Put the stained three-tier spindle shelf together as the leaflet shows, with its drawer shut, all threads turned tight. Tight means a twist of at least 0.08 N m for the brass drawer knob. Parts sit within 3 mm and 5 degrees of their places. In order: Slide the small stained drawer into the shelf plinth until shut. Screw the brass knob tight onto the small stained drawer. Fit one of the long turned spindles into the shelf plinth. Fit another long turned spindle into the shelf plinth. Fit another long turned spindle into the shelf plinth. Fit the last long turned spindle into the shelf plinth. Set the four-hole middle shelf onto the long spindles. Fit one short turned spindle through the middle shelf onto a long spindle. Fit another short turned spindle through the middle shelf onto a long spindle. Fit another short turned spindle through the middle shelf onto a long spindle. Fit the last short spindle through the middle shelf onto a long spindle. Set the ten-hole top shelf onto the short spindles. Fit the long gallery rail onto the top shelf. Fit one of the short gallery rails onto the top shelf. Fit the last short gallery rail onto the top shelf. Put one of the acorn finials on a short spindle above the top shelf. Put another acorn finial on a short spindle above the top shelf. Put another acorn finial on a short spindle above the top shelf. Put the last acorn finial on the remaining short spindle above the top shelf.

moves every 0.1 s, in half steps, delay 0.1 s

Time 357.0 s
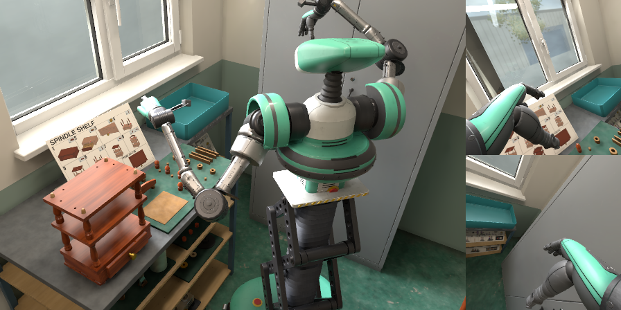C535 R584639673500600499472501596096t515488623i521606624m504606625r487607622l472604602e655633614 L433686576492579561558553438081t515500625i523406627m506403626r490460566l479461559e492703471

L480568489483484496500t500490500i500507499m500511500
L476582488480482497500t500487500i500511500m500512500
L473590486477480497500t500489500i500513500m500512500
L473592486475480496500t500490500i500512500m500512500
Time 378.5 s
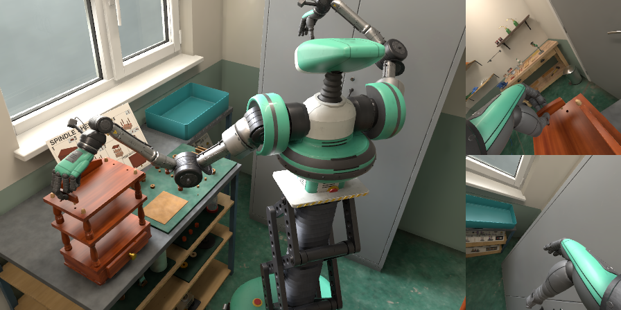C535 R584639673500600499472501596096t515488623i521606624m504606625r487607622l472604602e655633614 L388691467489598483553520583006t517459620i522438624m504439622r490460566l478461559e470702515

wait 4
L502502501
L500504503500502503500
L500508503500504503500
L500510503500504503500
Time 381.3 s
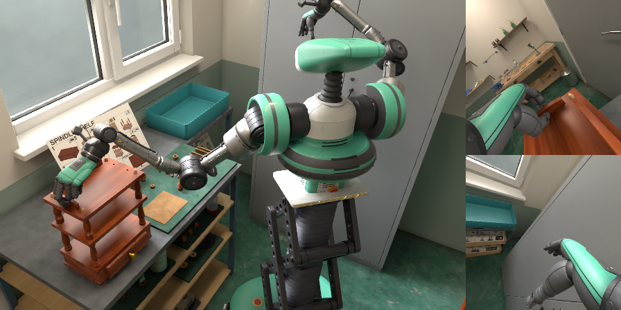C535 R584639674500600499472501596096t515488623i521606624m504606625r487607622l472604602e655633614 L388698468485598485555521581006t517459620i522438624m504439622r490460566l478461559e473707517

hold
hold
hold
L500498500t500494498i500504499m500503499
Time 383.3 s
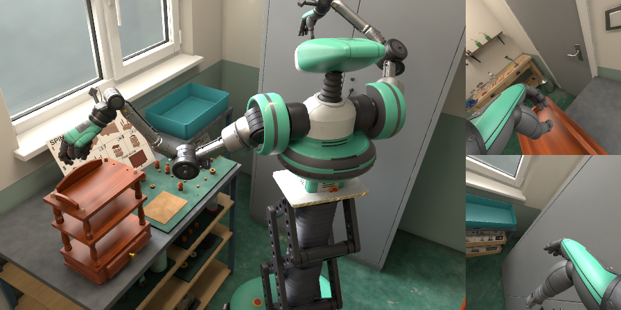C535 R584639673500600499472501596096t515488623i521606624m504606625r487607622l472604602e655633614 L388679498483598502577512562027t515474624i524432625m506432625r490460566l478461559e468699522

L504520603515532504500
L508526602513532506500
L509534600512532507500
L512540597512532507500
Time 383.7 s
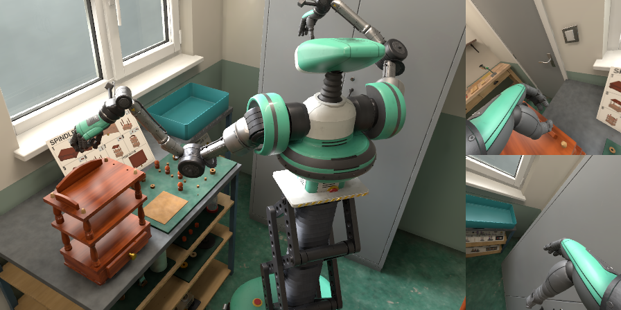C535 R584639674500600499472501596096t515488623i521606624m504606625r487607622l472604602e655633614 L390685522481597517590510541028t515474624i524432625m506432625r490460566l478461559e474705532

L513548595511532509500e546540529
L515554589508532509500e554544523
L518562586507530508500
L519566582502530507500
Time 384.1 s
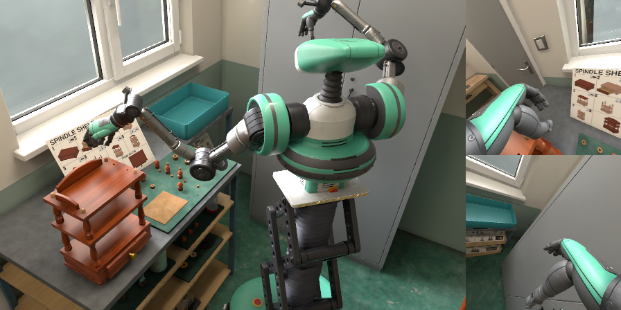C535 R584639674500600499472501596096t515488623i521606624m504606625r487607622l472604602e655633614 L393696542481594527597514521028t515474624i524432625m506432625r490460566l478461559e485714538

L517572581498532506500
L518576576495532506500
L518578573493530505500
L519582572486530504500
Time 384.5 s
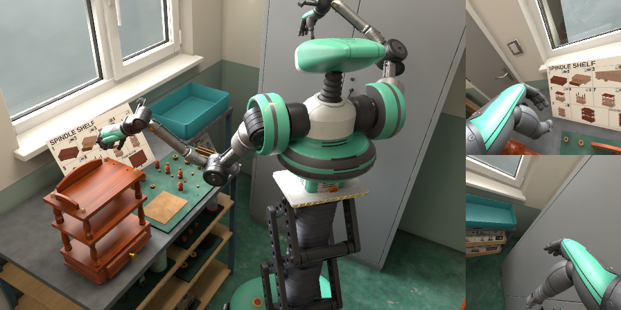C535 R584639674500600499472501596096t515488623i521606624m504606625r487607622l472604602e655633614 L397709556482594528598518501028t515474624i524432625m506432625r490460566l478461559e494719538

L519584569483532505500e535526466
L520588568482532503500e526524452
L520590565482530503500e518518455
L520588562482530503500e508512452
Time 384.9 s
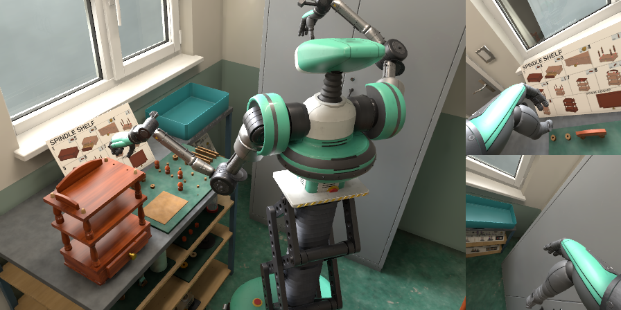C535 R584639674500600499472501596096t515488623i521606624m504606625r487607622l472604602e655633614 L401727570485597520595519477028t515474624i524432625m506432625r490460566l478461559e501724533

L518588558483528502500e504508460
L515590548486524502500
L511590540488518503500
L509582530490514502500
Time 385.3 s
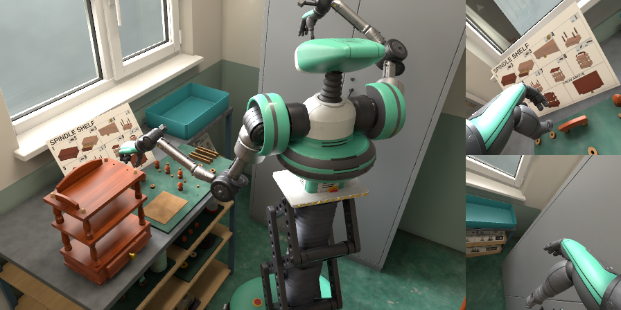C535 R584639673500600499472501596096t515488623i521606624m504606625r487607622l472604602e655633614 L405748582486599510589517457028t515474624i524432625m506432625r490460566l478461559e503727525

L507570521494510501500
L502550510
L500532503
L500514500
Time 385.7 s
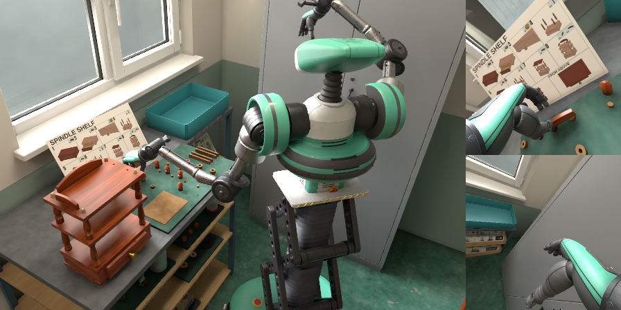C535 R584639674500600499472501596096t515488623i521606624m504606625r487607622l472604602e655633614 L406759584487599508586515452028t515474624i524432625m506432625r490460566l478461559e504727525

L501504498499500502500
hold
hold
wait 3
L503508500501500498500
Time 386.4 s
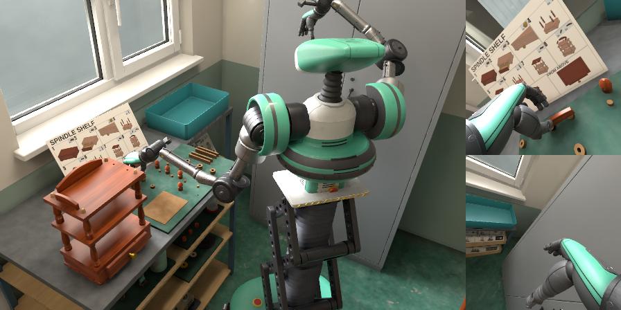C535 R584639674500600499472501596096t515488623i521606624m504606625r487607622l472604602e655633614 L406760584486599507586516452028t515474624i524432625m506432625r490460566l478461559e505727525

L503518500
L504534498500500497500e497500488
L503540500e492498478
L503538500e495500481
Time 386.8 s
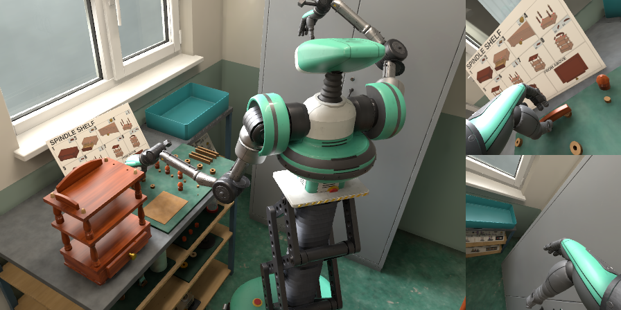C535 R584639674500600499472501596096t515488623i521606624m504606625r487607622l472604602e655633614 L406765584487599507587515452028t515474624i524432625m506432625r490460566l478461559e505727524

L501526498
L501514498
hold
hold
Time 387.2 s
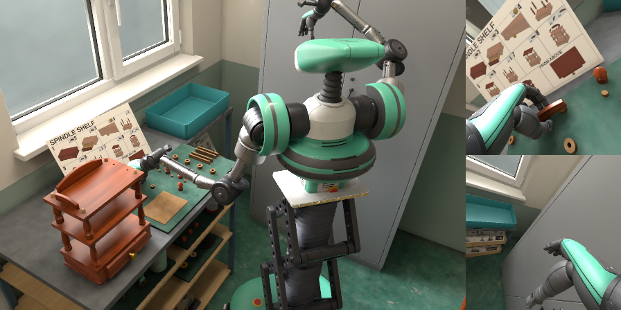C535 R584639674500600499472501596096t515488623i521606624m504606625r487607622l472604602e655633614 L407770584487599508587515452028t515474624i524432625m506432625r490460566l478461559e504727522

L500498500
Lt500496500i499502500m499502500
Lt500492499i498504499m499504499
Lt501490498i499504499
Lt501490497i500504499m499504498
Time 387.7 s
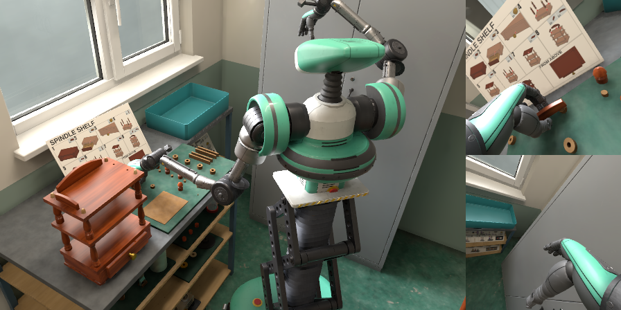C535 R584639674500600499472501596096t515488623i521606624m504606625r487607622l472604602e655633614 L407770584487599508587515452017t516467624i522436624m505435625r490460566l478461559e504727522

Lt501490497i500504499m499504498
Lt501491497i500504499m499504499
L500500500t501491496i499504498m500504498
Lt501491496m500504498
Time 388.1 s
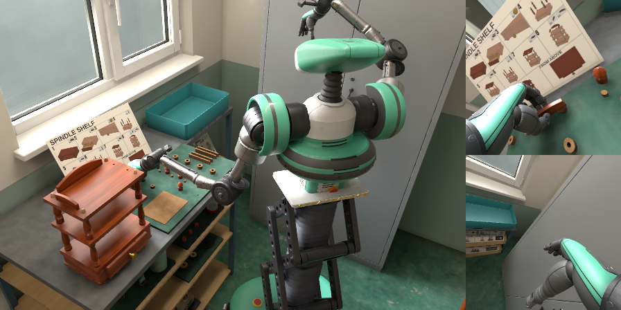C535 R584639674500600499472501596096t515488623i521606624m504606625r487607622l472604602e655633614 L407770584487599508587515452007t517460621i522438623m504438623r490460566l478461559e504727522

hold
Li500504499
hold
hold
L500488500
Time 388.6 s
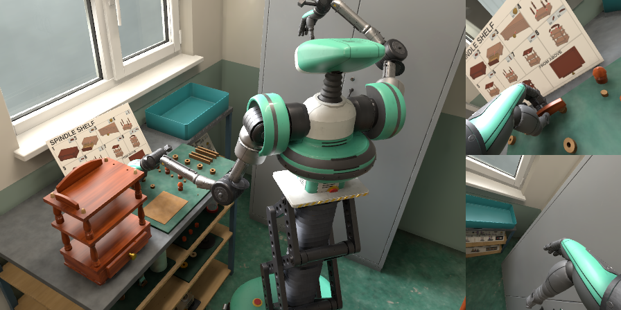C535 R584639674500600499472501596096t515488623i521606624m504606625r487607622l472604602e655633614 L407770584487599508587515452006t517459621i522438623m504438623r490460566l478461559e504727522

L500474500500498500500
L498450499499496502500
L496432499499496504500
L493426497499492507500
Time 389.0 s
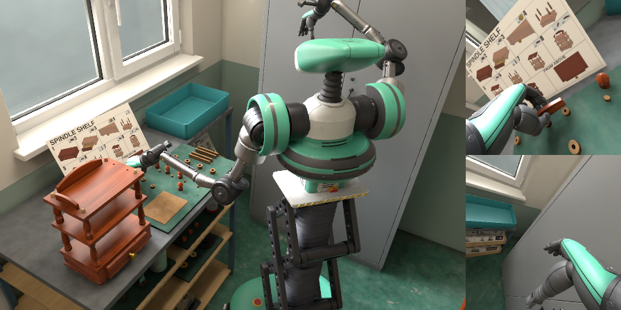C535 R584639674500600499472501596096t515488623i521606624m504606625r487607622l472604602e655633614 L407763584486599507587515453006t517459621i523438623m504439623r490460566l478461559e504727522

L488432496498486512500
L482444493499478517500
L478452492498474522500e504500511
L478458492496472525500e497498503
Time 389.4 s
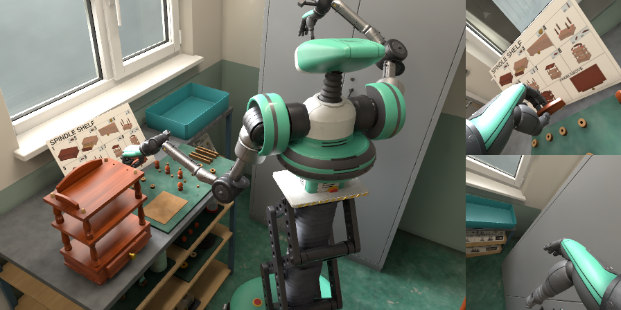C535 R584639674500600499472501596096t515488623i521606624m504606625r487607622l472604602e655633614 L402749583474597504591525466006t517459621i523438623m504439623r490460566l478461559e505727525

L475458493496470525500e497498510
L475458493497470526500e503498525
L475458493497470526500e505496529
L478456490497472523500e495494519
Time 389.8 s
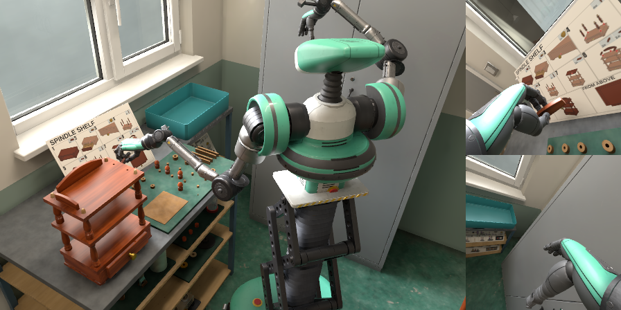C535 R584639673500600499472501596096t515488623i521606624m504606625r487607622l472604602e655633614 L397741581459591495590539482006t517459621i523438623m504439623r490460566l478461559e504727527

L481452485497470523500e484492507
L488448477499470520500e485494509
L493442474501468518500e492494517
L501436467502468514500
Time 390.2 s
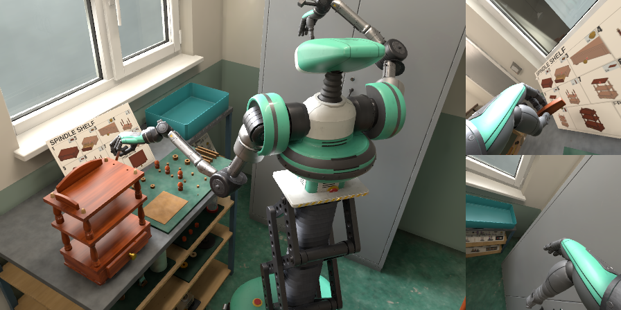C535 R584639673500600499472501596096t515488623i521606624m504606625r487607622l472604602e655633614 L393729576447583483584554503006t517459621i523438623m504439623r490460566l478461559e502725531

L507432462503468512500
L514426454505468509500
L520422447508466506500
L526416442509466502500
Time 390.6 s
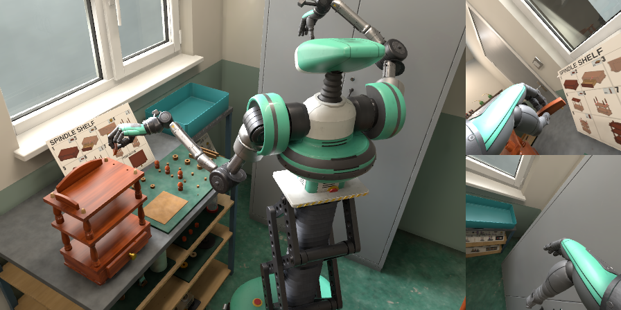C535 R584639674500600499472501596096t515488623i521606624m504606625r487607622l472604602e655633614 L395716568446580475578559521006t517459621i523438623m504439623r490460566l478461559e502724534

L529414439509466502500
L530414437510466500500
L530416434511466499500
L528424433512468497500e481476536
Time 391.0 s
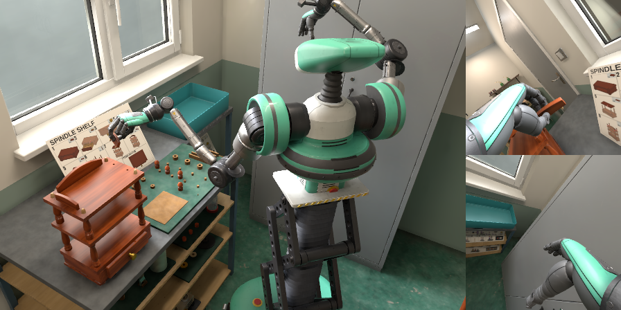C535 R584639674500600499472501596096t515488623i521606624m504606625r487607622l472604602e655633614 L401698555452582469569557544006t517459621i523438623m504439623r490460566l478461559e500722540

L528432430512470494500
L529440426513472490500
L529446423516474487500
L525456420518476484500e470462535
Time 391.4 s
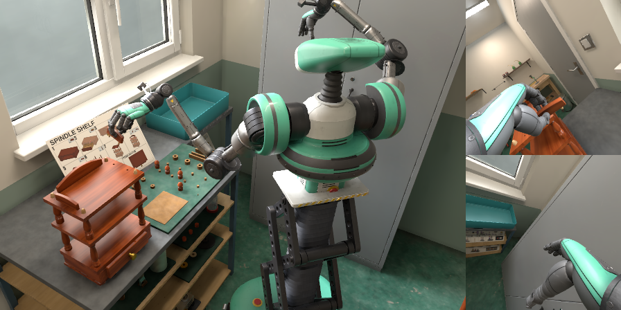C535 R584639674500600499472501596096t515488623i521606624m504606625r487607622l472604602e655633614 L407685540462587468560549563006t517459621i523438623m504439623r490460566l478461559e496717546

L524466419519478482500e474456546
L523480424519480479500e483454553
L522496431518484481500e490454551
L518512443514488483500e493470531
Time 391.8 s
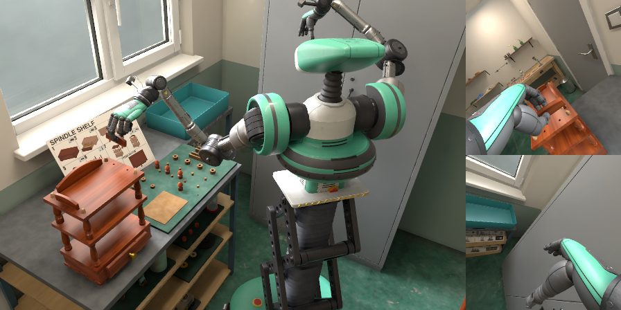C535 R584639673500600499472501596096t515488623i521606624m504606625r487607622l472604602e655633614 L412679525478595477555532577006t517459621i523438623m504439623r490460566l478461559e490708555

L514526454510490488500e495490509
L508538468506494492500
L503544480504496495500
L502540491
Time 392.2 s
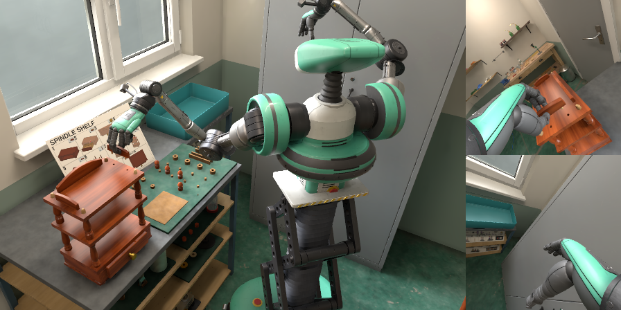C535 R584639673500600499472501596096t515488623i521606624m504606625r487607622l472604602e655633614 L415687516488598483553521582006t517459621i523438623m504439623r490460566l478461559e491706558

L501528498
L500514500
L500504500
hold
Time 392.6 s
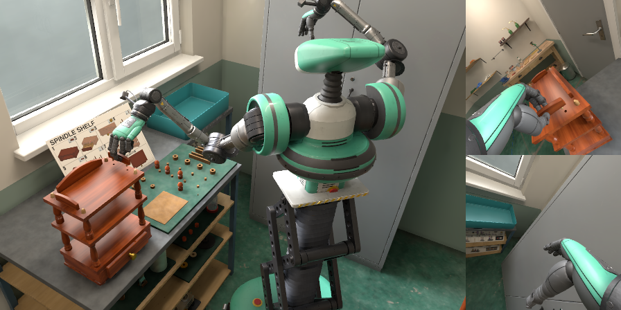C535 R584639674500600499472501596096t515488623i521606624m504606625r487607622l472604602e655633614 L415691516488598483553521582006t517459621i523438623m504439623r490460566l478461559e493708558

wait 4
L500502500
L499506502503500500500
L499508502
L502510501
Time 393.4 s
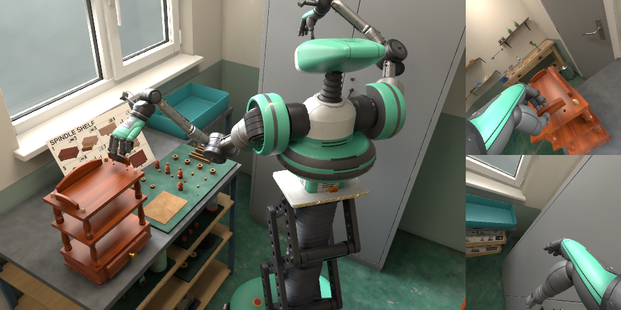C535 R584639674500600499472501596096t515488623i521606624m504606625r487607622l472604602e655633614 L415692516488598484553520583006t517459621i523438623m504439623r490460566l478461559e493708558

L502510501503502500500
L500510500
L500506497
L500506497
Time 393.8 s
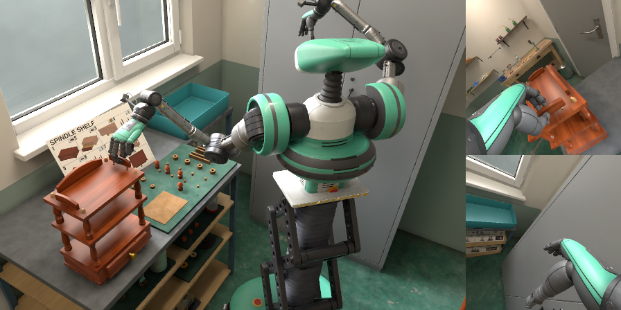C535 R584639674500600499472501596096t515488623i521606624m504606625r487607622l472604602e655633614 L415694516488598485553519582006t517459621i523438623m504439623r490460566l478461559e494709558

L500506497
L500506497
L500504497
L501506498
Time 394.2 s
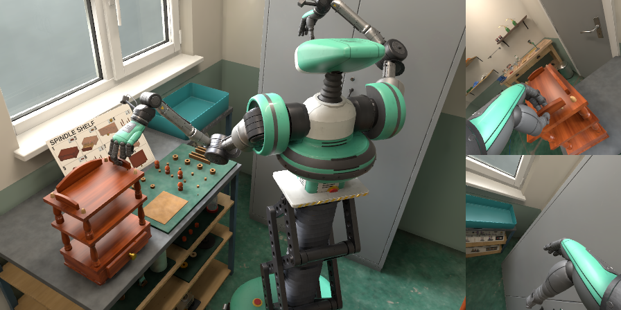C535 R584639674500600499472501596096t515488623i521606624m504606625r487607622l472604602e655633614 L415695516488598485553519582006t517459621i523438623m504439623r490460566l478461559e495709558

L500506500
L500506500
L500506500
L502506501
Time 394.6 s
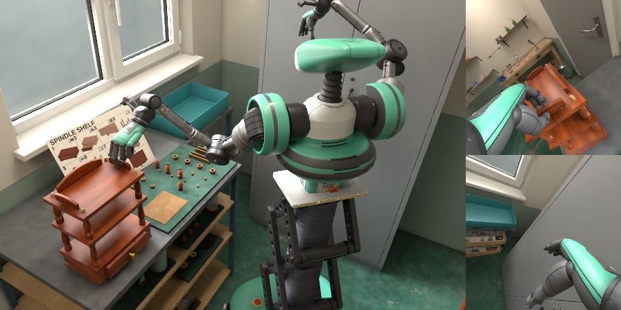C535 R584639674500600499472501596096t515488623i521606624m504606625r487607622l472604602e655633614 L415697516488598485553519582006t517459621i523438623m504439623r490460566l478461559e496710558

L502504501
L500504500
L500506500
L500500500
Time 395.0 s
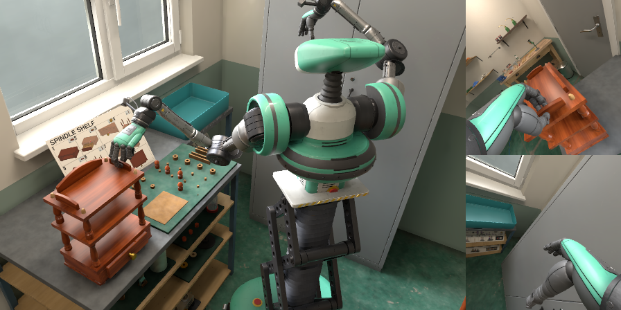C535 R584639674500600499472501596096t515488623i521606624m504606625r487607622l472604602e655633614 L415697516488598485553519583006t517459620i523438623m504439623r490460566l478461559e496710558

hold
hold
hold
hold
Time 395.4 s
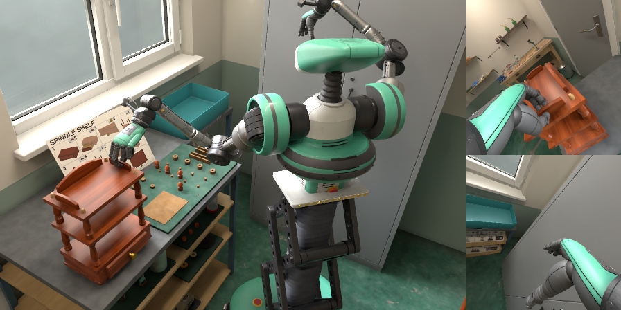C535 R584639674500600499472501596096t515488623i521606624m504606625r487607622l472604602e655633614 L415697516488598485553519582006t517459620i523438623m504439623r490460566l478461559e496710558

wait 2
L500498500t500497499i500502500m500502500
Lt500501500i500499500m500499500
L500496500
L500494500t500501500i500498500m500498500
